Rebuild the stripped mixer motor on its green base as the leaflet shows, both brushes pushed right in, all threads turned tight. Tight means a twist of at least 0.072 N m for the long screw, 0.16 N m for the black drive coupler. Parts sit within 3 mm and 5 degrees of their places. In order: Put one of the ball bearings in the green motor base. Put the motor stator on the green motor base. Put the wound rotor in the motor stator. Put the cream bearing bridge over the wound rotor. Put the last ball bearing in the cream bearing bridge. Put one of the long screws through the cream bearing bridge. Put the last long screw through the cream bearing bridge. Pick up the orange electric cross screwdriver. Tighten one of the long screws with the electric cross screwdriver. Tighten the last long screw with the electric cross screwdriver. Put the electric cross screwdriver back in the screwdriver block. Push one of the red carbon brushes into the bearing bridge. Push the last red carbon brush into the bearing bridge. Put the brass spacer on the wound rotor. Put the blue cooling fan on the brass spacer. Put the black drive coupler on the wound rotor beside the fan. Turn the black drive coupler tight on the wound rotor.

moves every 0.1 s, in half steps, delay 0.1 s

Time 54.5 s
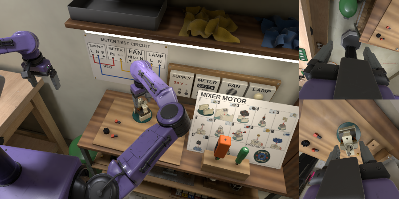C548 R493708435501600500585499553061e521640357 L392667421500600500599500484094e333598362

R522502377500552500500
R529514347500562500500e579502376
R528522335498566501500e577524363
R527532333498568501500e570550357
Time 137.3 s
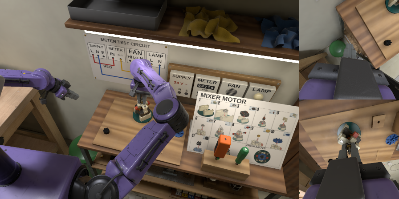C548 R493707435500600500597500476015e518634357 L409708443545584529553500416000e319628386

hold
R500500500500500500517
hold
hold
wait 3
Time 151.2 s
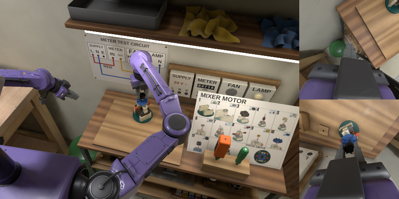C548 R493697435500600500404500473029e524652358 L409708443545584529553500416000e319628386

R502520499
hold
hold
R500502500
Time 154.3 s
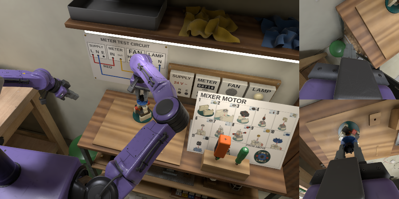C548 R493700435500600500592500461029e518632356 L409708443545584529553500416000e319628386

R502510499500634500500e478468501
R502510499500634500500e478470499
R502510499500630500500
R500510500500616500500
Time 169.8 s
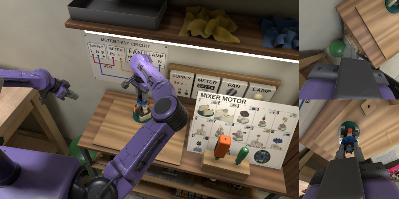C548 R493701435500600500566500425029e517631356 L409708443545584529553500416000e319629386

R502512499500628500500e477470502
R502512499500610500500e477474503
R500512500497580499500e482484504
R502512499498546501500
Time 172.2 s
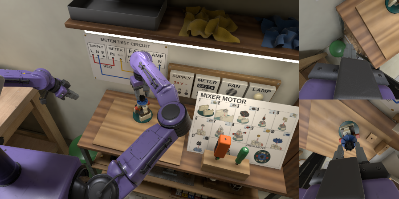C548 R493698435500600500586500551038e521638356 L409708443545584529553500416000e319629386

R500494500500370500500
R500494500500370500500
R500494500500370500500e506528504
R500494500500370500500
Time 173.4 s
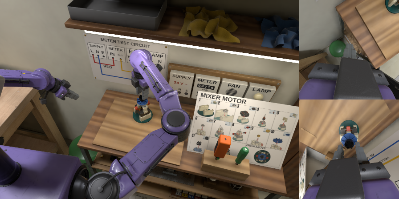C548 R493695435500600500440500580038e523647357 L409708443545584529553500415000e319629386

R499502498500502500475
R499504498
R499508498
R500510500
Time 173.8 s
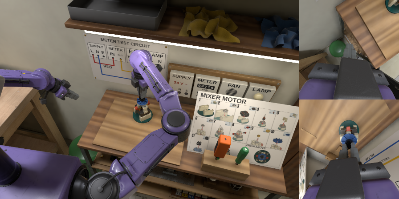C548 R493696435500600500441500580013e523647357 L409708443545584529553500415000e319629386

R500512500
R500512500500504500500
R500512500500526500500
R500512500498554501500e500502500
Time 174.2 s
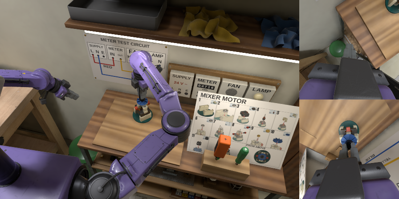C548 R493697435500600500442500581013e524648357 L409708443545584529553500416000e319629386

R500512500498588501500
R503512501498614501500
R503512501498630501500
R502512499498636501500e495476498
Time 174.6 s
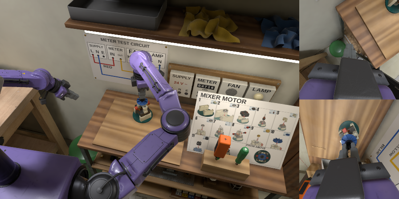C548 R493697435500600500489500599013e523646357 L409708443545584529553500415000e319629386

R500512500500636500500e495478498
R500512500498636501500e495480498
R501512502498636501500e492478501
R503512501498638501500e491474500
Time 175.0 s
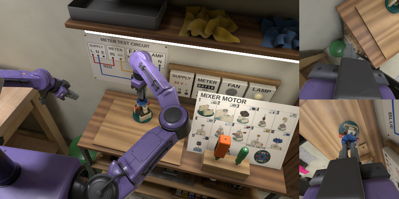C548 R493697435500600501563499578013e522641356 L409708443545584529553500415000e319629386

R502512499498638501500e489472500
R500512500498638501500e488470499
R500512500498636501500e487472499
R501512502498636501500e485472500
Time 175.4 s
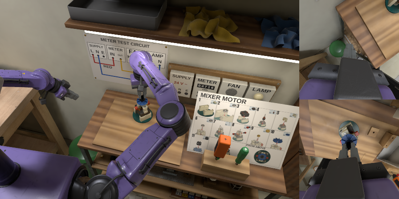C548 R493697435500600500600500509013e521636356 L409708443545584529553500416000e319629386

R503512501498636501500e485472500
R502512499498638501500e482468499
R502512499500638500500e482470499
R500512500500634500500e478470501
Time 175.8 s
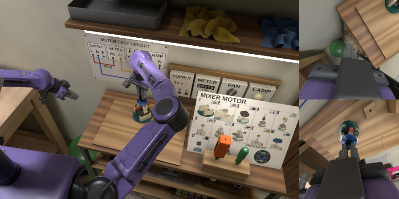C548 R493697435500600500576500435013e518631356 L409708443545584529553500416000e319629386

R501512502498618501500e480474500
R503514501498600501500e481478502
R503524501498582501500e486486504
R502536499500572500500e489492505
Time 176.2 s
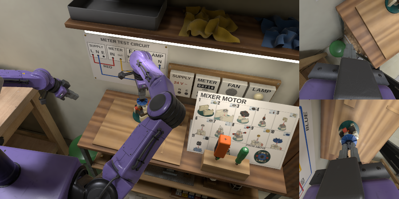C548 R493697435500600500520500402013e514626356 L409708443545584529553500416000e319629386

R502550499498576501500e489498509
R503562501498584501500e483498512
R503566501496588502500e481498513
R504508509498498501500
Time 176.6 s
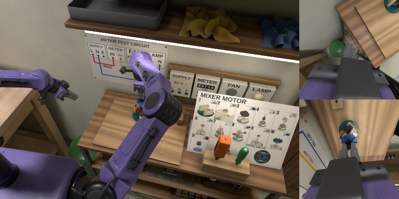C548 R492697435500600502475502403013e512623356 L409707442545584529553501415000e319629386

R505508511498474501500
hold
hold
hold
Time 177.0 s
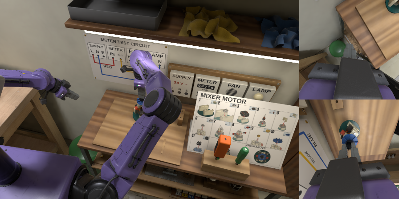C548 R493697436500600501480501402014e511622356 L409708443545584529553500415000e319629386

hold
hold
R503482503500500500540e505496496
R503454503500500500540e502488490
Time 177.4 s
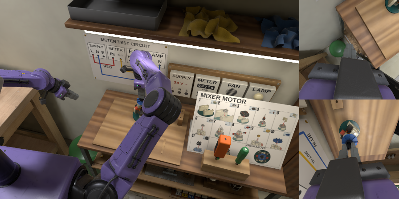C548 R493697436500600501480501402014e511622356 L409708443545584529553500416000e319629386

R502424504502500499540e496478486
R500412500502500499525e492474486
R497420497
R499438498
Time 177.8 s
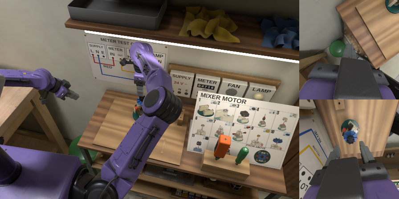C548 R493685436500600502480502402070e511619354 L409708443545585529553500416000e319629386

R500466500
hold
hold
hold
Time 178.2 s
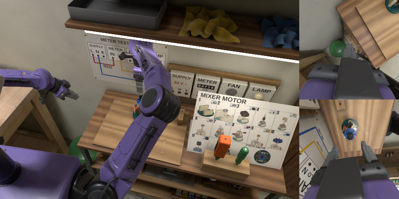C548 R493679436500600502480502402070e509617353 L409708443545585529553500416000e319629386

hold
hold
hold
hold
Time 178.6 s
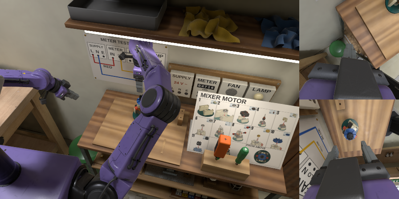C548 R493679436500600502480502402070e509617353 L409708443545584529553500415000e319629386

hold
hold
hold
hold
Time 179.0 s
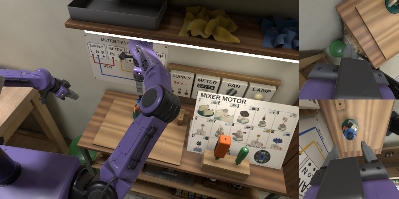C548 R493679436500600502480502402070e509617353 L409708443545584529553500415000e319629386

hold
hold
hold
hold
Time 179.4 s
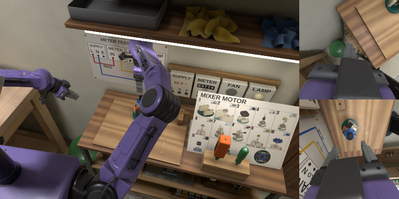C548 R493679436500600502480502402070e509617353 L409708443545584529553500415000e319629386

done
